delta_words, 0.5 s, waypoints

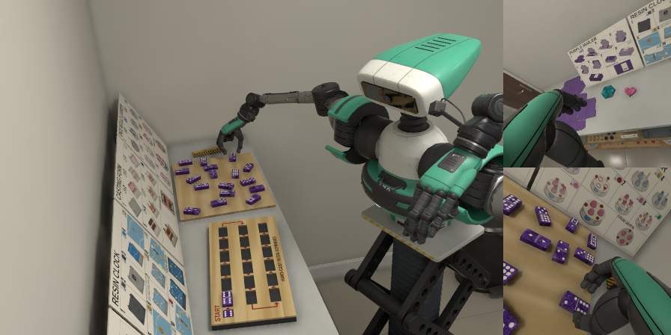R -145 944 1966, -2 100 -1, -100 -2 1, 36, tips 15 21 124, 23 72 126, 6 72 126, -10 40 66, -21 39 59. L 285 573 849, -3 100 -1, 83 3 55, 96, tips 15 12 123, 21 -106 124, 4 -106 125, -13 -107 122, -28 -104 102. Base. Camera 992, -3 46 89, 100 7 0

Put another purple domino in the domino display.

R right 3 down 23 open 1t500500500i500500500m500500500r500500500l501500499 L right 0 B500500500
